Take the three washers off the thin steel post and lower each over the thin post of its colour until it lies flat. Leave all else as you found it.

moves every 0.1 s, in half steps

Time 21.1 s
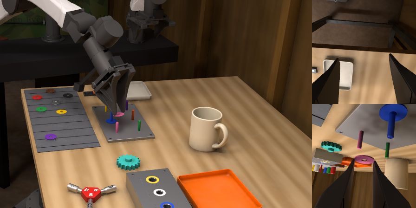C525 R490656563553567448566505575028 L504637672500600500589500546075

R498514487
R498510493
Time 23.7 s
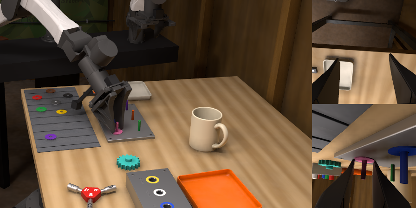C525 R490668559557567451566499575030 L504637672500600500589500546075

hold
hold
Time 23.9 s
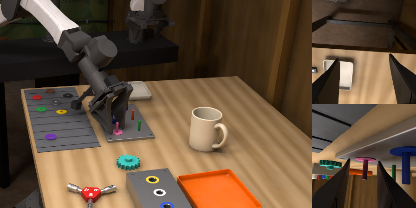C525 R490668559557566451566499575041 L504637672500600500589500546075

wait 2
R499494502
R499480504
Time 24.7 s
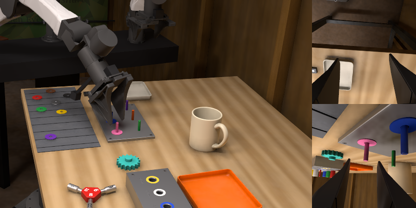C525 R489659560556567452566499575041 L504637672500600500589500546075

R486474546503508503500
R479482571505512504500
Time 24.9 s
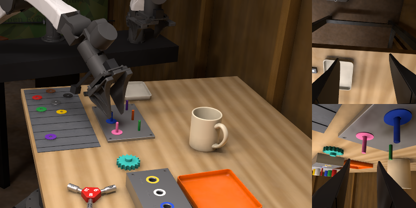C525 R488656564555568451568499574041 L504637672500600500589500546075

R470490593508514507500
R466492605508516507500
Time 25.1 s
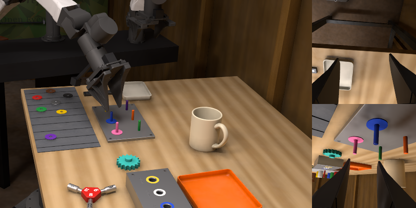C525 R486655572552570450571498571041 L504637672500600500589500546075

R463498614508518509500
R463500616508518509500
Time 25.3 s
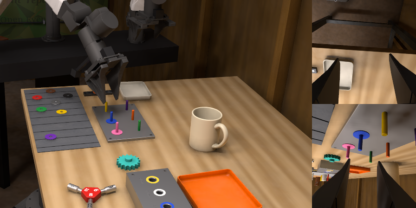C525 R482655583547572450575498567041 L504637672500600500589500546075

R463500616508518509500
R463500616508518509500
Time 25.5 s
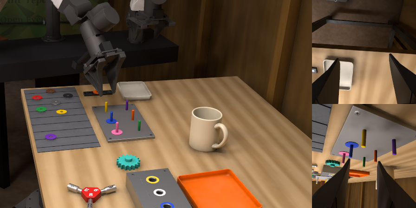C525 R479655594542575449578498562041 L504637672500600500589500546075

R460504617508518509500
R460506617508518509500
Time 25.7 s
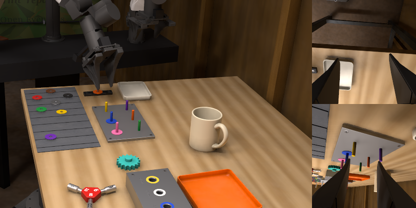C525 R476655605537577449582499558041 L504637672500600500589500546075

R464508604508516507500
R469512587506514506500
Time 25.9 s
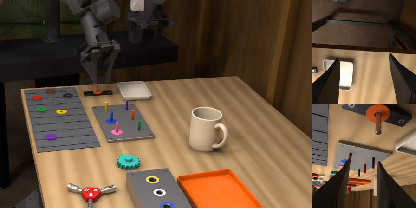C525 R473656615533579449585499553041 L504637672500600500589500546075

R479518563505510506500
R485524542503506503500
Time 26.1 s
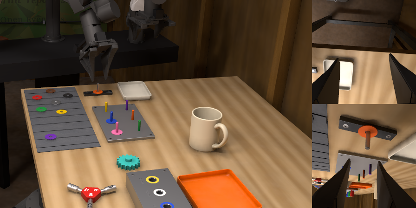C525 R470658622530581449587500550041 L504637672500600500589500546075

R494532521
R498540508
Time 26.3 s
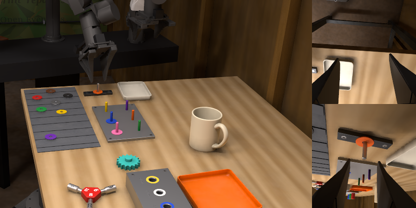C525 R470661625529581450587500549041 L504637672500600500589500546075

R500540500
R500534500
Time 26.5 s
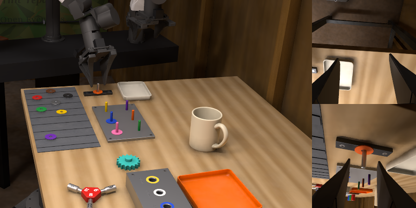C525 R470664625529581450587500549041 L504637672500600500589500546075

R500526500
R501518498
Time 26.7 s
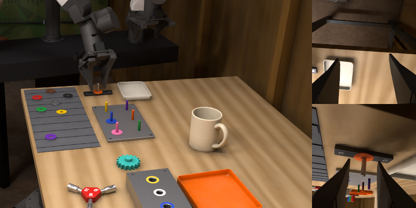C525 R470667625529582450587500549041 L504637672500600500589500546075

hold
hold
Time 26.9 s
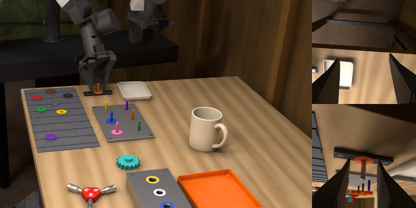C525 R470668625529581450587500549041 L504637672500600500589500546075

R501504498500502500495
R499504496
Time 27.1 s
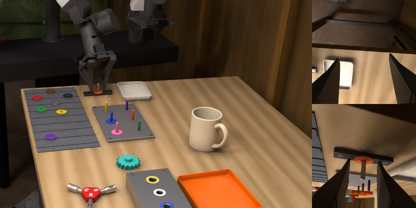C525 R469668624528581449587500549037 L504637672500600500589500546075

R501504498500500500495
hold
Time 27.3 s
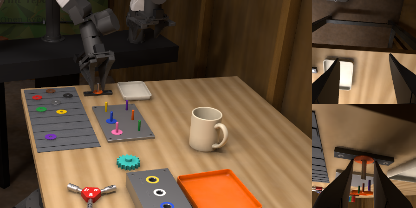C525 R469668624528581449587500549032 L504637672500600500589500546075

R500504500500500500495
hold
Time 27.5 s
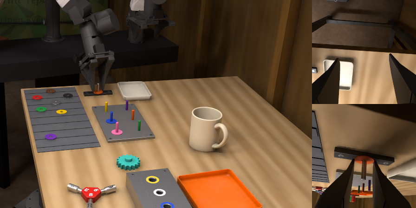C525 R470668624529581449587500549029 L504637672500600500589500546075

R500504500500500500495
hold
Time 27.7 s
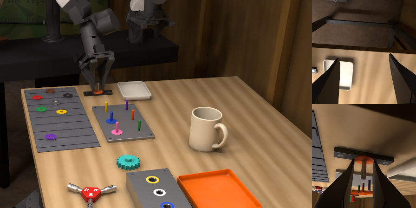C525 R470668624529581449587500549029 L504637672500600500589500546075

hold
R500492500
R499478502
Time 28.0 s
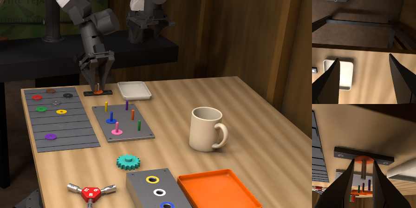C525 R470667624529581449587500549029 L504637672500600500589500546075

R500460500
R498446499
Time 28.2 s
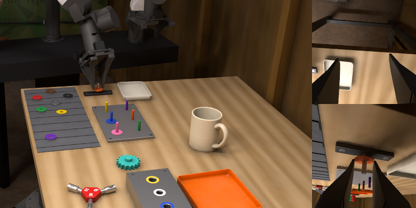C525 R470664624529581449587500549029 L504637672500600500589500546075

R500448500
R501456498
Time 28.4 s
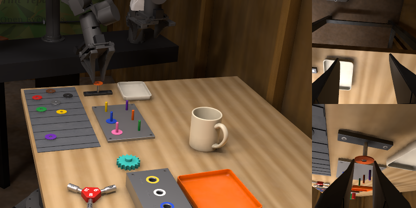C525 R470659624529581449587500549029 L504637672500600500589500546075

R507470492500498500500
R512482481498494499500
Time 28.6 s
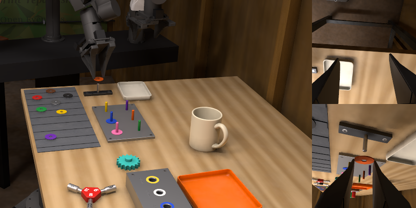C525 R470656624529581449587500549029 L504637672500600500589500546075

R526488464497488497500
R539494447495482496500
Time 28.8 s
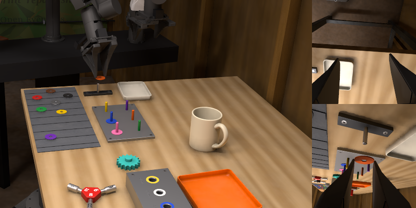C525 R472655621531581450585500552029 L504637672500600500589500546075

R553498428494476494500
R559500416494472494500
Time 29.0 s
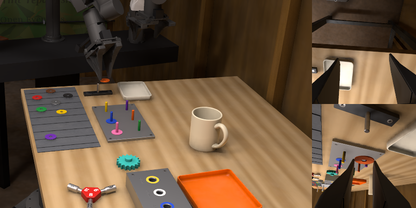C525 R477654615536579450581500558029 L504637672500600500589500546075

R563500410492470491500
R565502409492470491500
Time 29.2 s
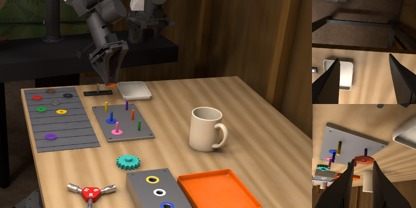C525 R483654606543577453575499566029 L504637672500600500589500546075

R566504407492470493500
R566504407492470493500
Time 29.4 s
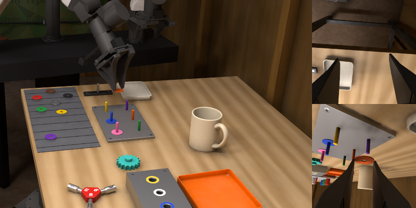C525 R489655598549575455568499573029 L504637672500600500589500546075

R561504416492472493500
R550506432494476494500
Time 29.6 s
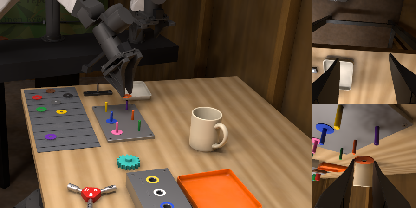C525 R495655589555572458561500579029 L504637672500600500589500546075

R532510451497484497500
R520512468499490498500
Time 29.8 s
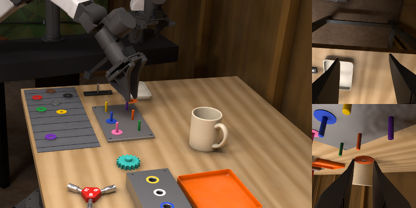C525 R498656584558571460556500583029 L504637672500600500589500546075

R508514481
R500516487
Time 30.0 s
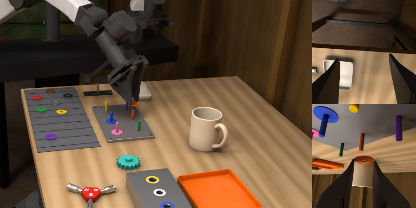C525 R499657582559571461555500584029 L504637672500600500589500546075

hold
R499504496
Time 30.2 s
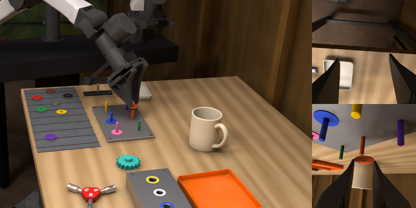C525 R499658581559571461555500584029 L504637672500600500589500546075

hold
hold
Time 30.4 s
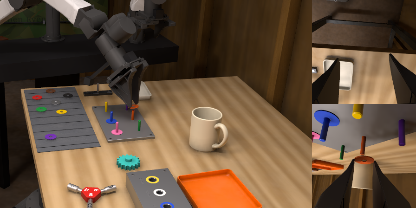C525 R499658581559570461555500584029 L504637672500600500589500546075

R501506496
R500506494
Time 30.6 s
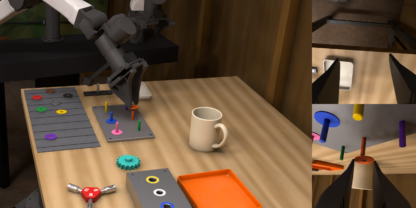C525 R499659581559571461555500584029 L504637672500600500589500546075

R500506494
R500506494
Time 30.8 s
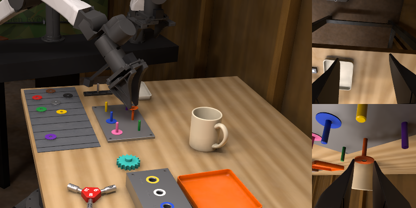C525 R499659580559571461555500584029 L504637672500600500589500546075

R501510496
R501514498
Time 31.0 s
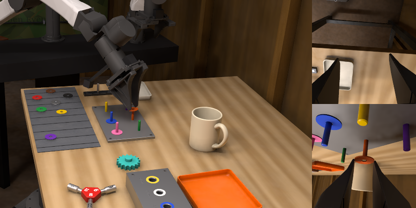C525 R499660580559571461555500584029 L504637672500600500589500546075

R501512498
hold
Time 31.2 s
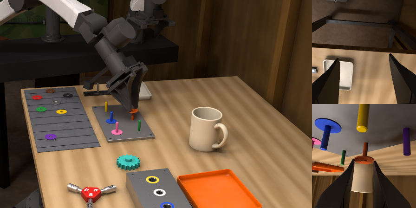C525 R499661580559571461555500584029 L504637672500600500589500546075

R500502500
hold
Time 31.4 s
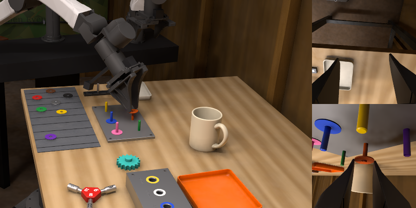C525 R499661580559570461555500584029 L504637672500600500589500546075

R500504500
R500510500
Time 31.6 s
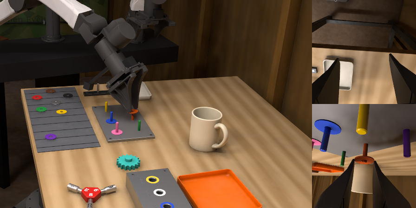C525 R499661580559570461555500584029 L504637672500600500589500546075

R498516499
R500526500
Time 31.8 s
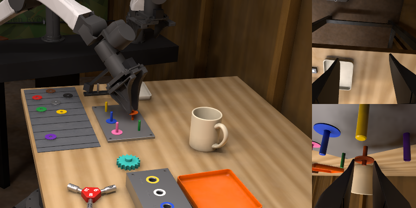C525 R499663580560570461555500584029 L504637672500600500589500546075

R500534500502498499500
R499530498
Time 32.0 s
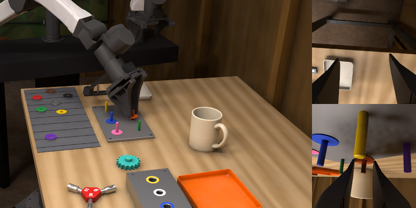C525 R499666580560570462554499584029 L504637672500600500589500546075

R499520498
hold
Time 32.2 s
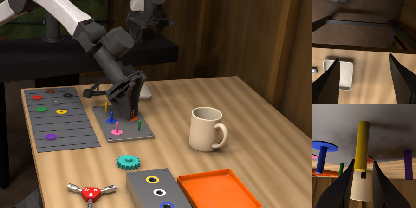C525 R499667580561570463554498584029 L504637672500600500589500546075

R498506499
hold
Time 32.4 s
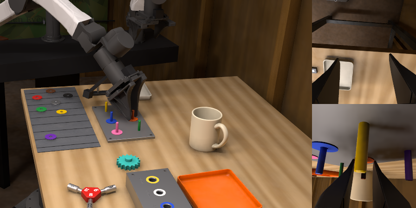C525 R499667580561570462554498584029 L504637672500600500589500546075

hold
R498506499500500500513
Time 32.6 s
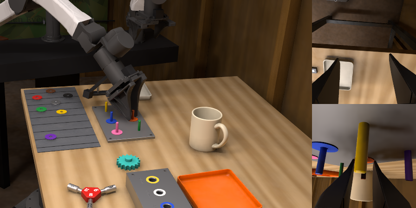C525 R499667580561570462554498584033 L504637672500600500589500546075

hold
hold
R499504502501500502500
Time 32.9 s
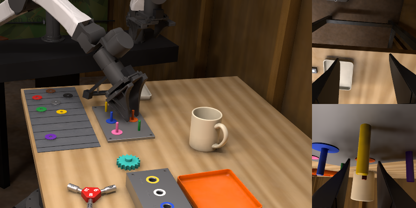C525 R499668580561570462554498584042 L504637672500600500589500546075

R499502502
R498492499
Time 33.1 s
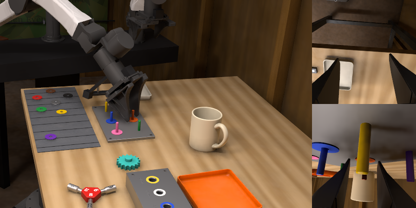C525 R499668580560570462554498584042 L504637672500600500589500546075

R498480501
R494456505
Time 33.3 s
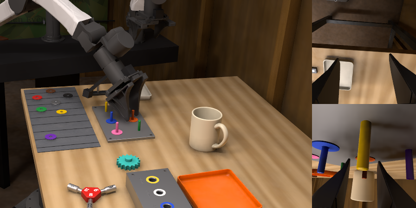C525 R499666580560571463554498584042 L504637672500600500589500546075

R489432507
R476420518
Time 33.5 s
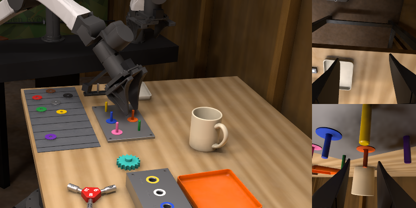C525 R498660581560571463554498584042 L504637672500600500589500546075

R459420525
R456436528
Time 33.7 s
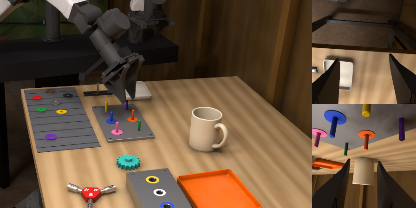C525 R494653583560570463554498584042 L504637672500600500589500546075

R463456526
R474478515
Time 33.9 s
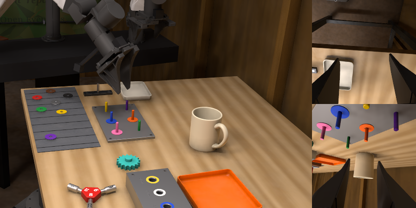C525 R491648585561570463554498584042 L504637672500600500589500546075

hold
hold
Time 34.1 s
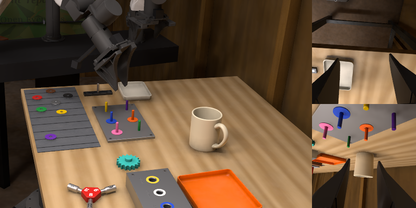C525 R490647586560570463554498584042 L504637672500600500589500546075

hold
hold
